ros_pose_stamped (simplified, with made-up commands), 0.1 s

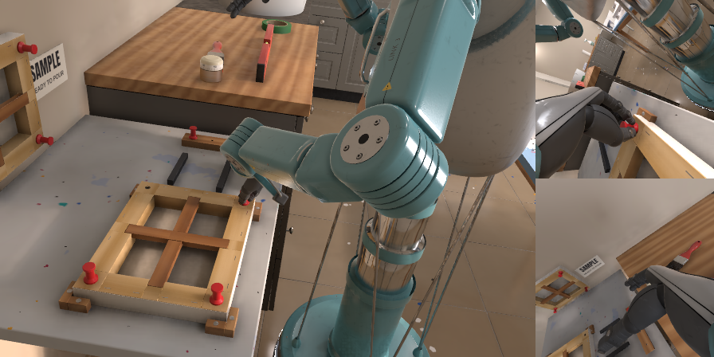R 460 -44 348, 7 87 -49, 86 -30 -41, 96, tips 15 -12 123, 21 106 124, 4 106 125. L 287 248 57, 33 -6 -94, 0 100 -6, 4, tips 16 -37 124, 25 -54 126, 6 -58 126. Base. Camera -25 917 579, 31 -78 -54, -90 -43 10
right_pose: {position: {x: 0.4599, y: -0.0437, z: 0.3482}, orientation: {x: -0.757, y: -0.414, z: -0.276, w: 0.423}}
right_gripper: {position: 0.0960}
right_thumb: {thumb_x: 0.0150, thumb_y: -0.0120, thumb_z: 0.1231}
right_index: {index_x: 0.0212, index_y: 0.1056, index_z: 0.1243}
right_middle: {middle_x: 0.0040, middle_y: 0.1063, middle_z: 0.1253}
left_pose: {position: {x: 0.2872, y: 0.2477, z: 0.0569}, orientation: {x: -0.007, y: 0.985, z: -0.030, w: 0.169}}
left_gripper: {position: 0.0039}
left_thumb: {thumb_x: 0.0156, thumb_y: -0.0371, thumb_z: 0.1239}
left_index: {index_x: 0.0245, index_y: -0.0543, index_z: 0.1256}
left_middle: {middle_x: 0.0058, middle_y: -0.0576, middle_z: 0.1257}
base: {forward: 0.0000, left: 0.0000, turn_left: 0.000}

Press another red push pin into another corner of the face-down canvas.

right_pose: {position: {x: 0.4598, y: -0.0438, z: 0.3479}, orientation: {x: -0.757, y: -0.414, z: -0.276, w: 0.423}}
left_pose: {position: {x: 0.2873, y: 0.2478, z: 0.0555}, orientation: {x: -0.007, y: 0.985, z: -0.023, w: 0.169}}
left_gripper: {position: 0.0051}
left_thumb: {thumb_x: 0.0156, thumb_y: -0.0362, thumb_z: 0.1238}
left_index: {index_x: 0.0245, index_y: -0.0553, index_z: 0.1256}
left_middle: {middle_x: 0.0058, middle_y: -0.0586, middle_z: 0.1257}
